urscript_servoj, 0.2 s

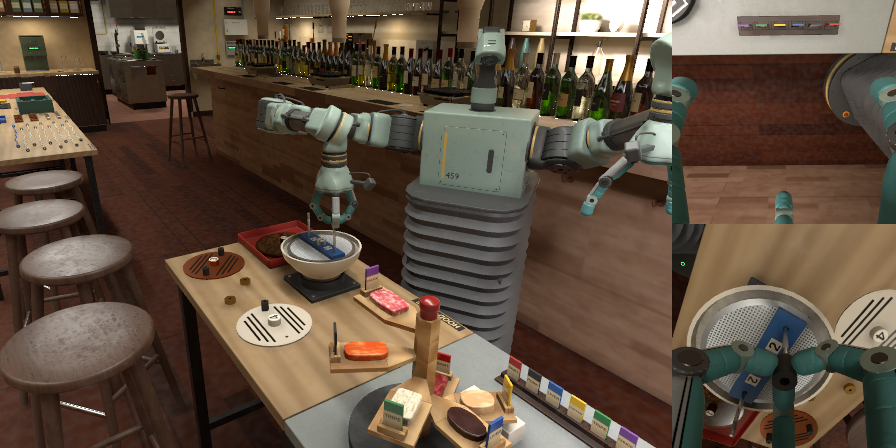R joints 106 54 -95 122 -114 111 -119, 406 -244 970, 0 1 -100, 87 -49 -1, 13, tips 0 -14 132, 13 7 131, -12 7 131. L joints 127 44 -108 71 -119 135 -115, 527 364 1141, 0 0 -100, 0 -100 0, 142, tips 0 82 147, 71 -41 147, -71 -41 147. Torso joints 305. Base. Camera 1375 260 1411, -82 -43 -37, -46 89 0
servoj([1.8490, 0.9356, -1.6560, 2.1309, -1.9877, 1.9454, -2.0751]) # right
rq_move(232) # right
set_thumb([0.000, -0.014, 0.132]) # right
set_index([0.013, 0.007, 0.131]) # right
set_middle([-0.012, 0.007, 0.131]) # right
servoj([2.2091, 0.7736, -1.8796, 1.2320, -2.0780, 2.3607, -2.0097]) # left
rq_move(0) # left
set_thumb([0.000, 0.082, 0.147]) # left
set_index([0.071, -0.041, 0.147]) # left
set_middle([-0.071, -0.041, 0.147]) # left
set_torso([0.305])
set_base([0.000, 0.000, 0.0000])

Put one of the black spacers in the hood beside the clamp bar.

servoj([1.8361, 0.9392, -1.6607, 2.1327, -1.9966, 1.9342, -2.0716]) # right
rq_move(255) # right
set_thumb([0.000, -0.010, 0.129]) # right
set_index([0.007, 0.004, 0.127]) # right
set_middle([-0.007, 0.003, 0.127]) # right
set_base([0.000, 0.000, 0.0003])
